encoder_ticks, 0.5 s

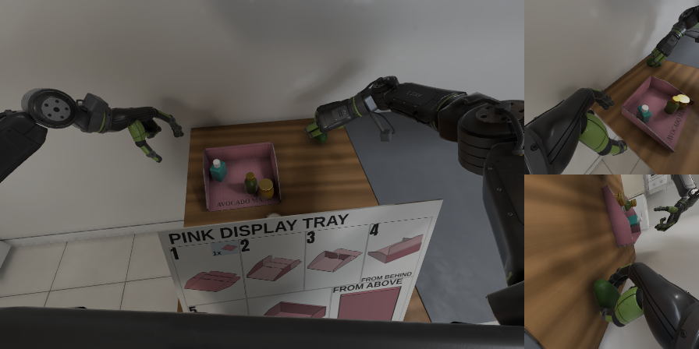R joints 83 24 -120 39 -14 56 39, 642 -162 31, 49 20 -85, -41 91 -1, 42, tips 15 18 124, 23 75 125, 6 75 125, -10 42 57, -22 42 51. L joints 36 65 -35 104 91 -56 13, 472 252 138, -15 -45 -88, -94 33 -1, 72, tips 15 -3 124, 24 -90 125, 6 -90 125, -10 -40 66, -21 -39 60. Torso joints 458. Base. Head 2 56. Camera 95 4 575, 56 2 -83, 3 -100 0
2988,2319,684,2495,1889,2684,2488,42,15,18,124,23,75,125,6,75,125,-10,42,57,-22,42,51,2459,2791,1646,3235,3088,1406,2198,72,15,-3,124,24,-90,125,6,-90,125,-10,-40,66,-21,-39,60,458,0,0,2048,2070,2682

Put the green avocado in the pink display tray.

3112,2372,663,2642,1856,2667,2586,28,16,34,121,22,66,124,6,67,123,-10,42,57,-22,42,51,2460,2792,1646,3236,3089,1405,2199,72,15,-3,124,24,-90,125,6,-90,125,-10,-40,66,-21,-39,60,458,0,0,2048,2071,2682
